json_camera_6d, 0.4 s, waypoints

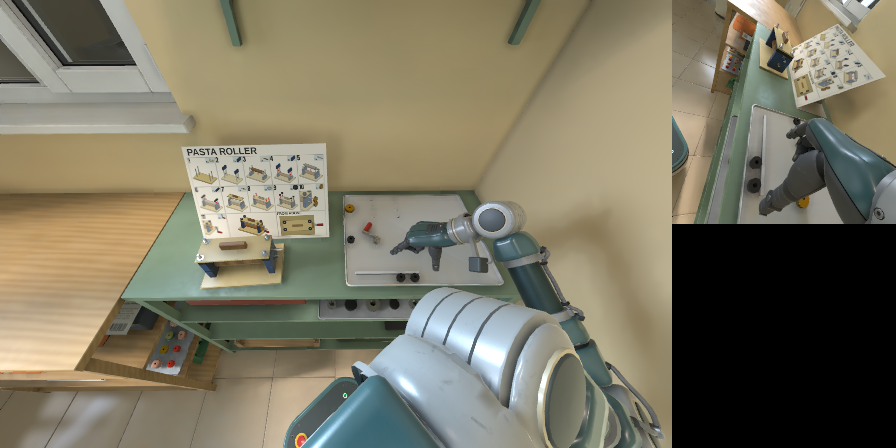R 206 92 590, 0 64 77, -91 -32 27, 69, tips 16 -10 124, 15 104 124, 6 44 74, -10 40 66, -22 39 60. Base. Head -39 50. Camera 620, 0 -64 -77
{"arm": {"position": [0.206, 0.092, 0.590], "rotation": [-0.423, 0.696, -0.581, -0.906, -0.321, 0.275], "gripper": 0.069, "thumb": [0.016, -0.010, 0.124], "index": [0.015, 0.104, 0.124], "middle": [0.006, 0.044, 0.074], "ring": [-0.010, 0.040, 0.066], "little": [-0.022, 0.039, 0.060]}, "base": [0.000, 0.000, 0.000], "head": [-0.680, 0.874]}

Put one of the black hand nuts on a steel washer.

{"arm": {"position": [0.206, 0.099, 0.598], "rotation": [-0.423, 0.696, -0.581, -0.906, -0.321, 0.275], "gripper": 0.058, "thumb": [0.015, -0.001, 0.124], "index": [0.015, 0.095, 0.125], "middle": [0.006, 0.044, 0.073], "ring": [-0.010, 0.040, 0.065], "little": [-0.021, 0.039, 0.060]}, "base": [0.000, 0.000, 0.000], "head": [-0.679, 0.874]}
